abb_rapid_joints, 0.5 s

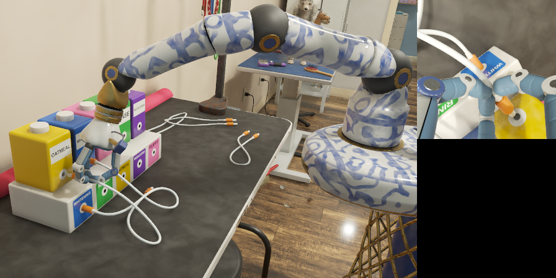R joints -18 69 -30 56 53 53 -26, 737 115 112, 25 25 -94, 96 4 26, 1, tips 0 -2 131, 11 10 132, -7 5 131. Torso joints 584. Base. Camera 529 910 582, -6 -91 -40, -100 4 7
MoveAbsJ [-18.3,68.5,-30.3,55.8,53.0,52.6,-25.6], vmax, fine, tool0;
g_MoveTo 1.1;
Set_thumb [0.0,-2.0,131.2];
Set_index [11.0,10.3,132.1];
Set_middle [-7.3,4.6,130.9];
Set_torso [583.9];
Set_base [0.0,0.0,0.0];

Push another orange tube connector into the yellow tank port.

MoveAbsJ [-18.2,68.7,-29.9,56.2,53.3,51.7,-26.1], vmax, fine, tool0;
g_MoveTo 0.0;
Set_thumb [0.0,7.8,124.4];
Set_index [-3.8,-1.9,120.8];
Set_middle [4.6,-2.6,121.0];
Set_base [0.0,0.1,0.0];
